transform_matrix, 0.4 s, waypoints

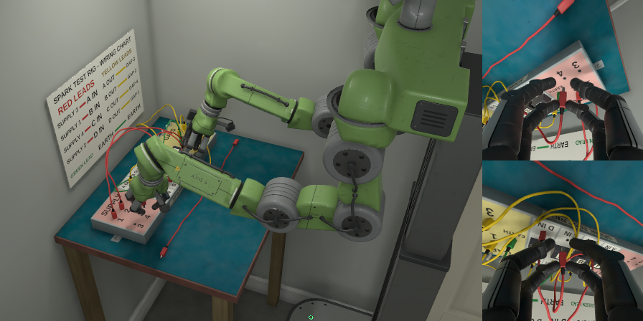R 584 -84 113, 37 16 -91, -42 91 -1, 19, tips 18 -18 147, 18 17 147, -18 11 144, -18 -11 145. L 596 171 113, 32 -23 -92, 60 80 1, 19, tips 18 18 146, 18 -17 147, -18 -11 145, -18 11 145. Base. Camera 20 1010 1092, 26 -72 -64, -93 -36 2
right matrix: -0.828 -0.420 0.370 0.584 -0.388 0.907 0.161 -0.084 -0.404 -0.011 -0.915 0.113; gripper: 0.019; thumb: 0.018 -0.018 0.147; index: 0.018 0.017 0.147; middle: -0.018 0.011 0.144; ring: -0.018 -0.011 0.145
left matrix: -0.737 0.595 0.320 0.596 0.550 0.804 -0.226 0.171 -0.392 0.009 -0.920 0.113; gripper: 0.019; thumb: 0.018 0.018 0.146; index: 0.018 -0.017 0.147; middle: -0.018 -0.011 0.145; ring: -0.018 0.011 0.145
base: 0.000 0.000 0.000

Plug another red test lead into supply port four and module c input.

right matrix: -0.847 -0.282 0.451 0.597 -0.250 0.960 0.129 -0.063 -0.469 -0.003 -0.883 0.083; index: 0.018 0.018 0.147; middle: -0.018 -0.003 0.137; ring: -0.018 0.003 0.138
left matrix: -0.756 0.527 0.388 0.610 0.468 0.850 -0.242 0.166 -0.458 -0.002 -0.889 0.082; index: 0.018 -0.018 0.147; middle: -0.018 0.003 0.139; ring: -0.018 -0.003 0.138
